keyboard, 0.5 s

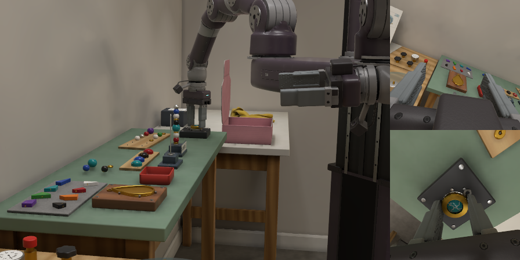R 9 299 1922, 0 100 0, -77 0 64, 42. L 166 84 962, -99 7 13, 12 -21 97, 94. Base. Camera 1245, 0 17 99, 100 -1 0

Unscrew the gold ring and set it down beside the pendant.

R> a1 k1 q59 x10
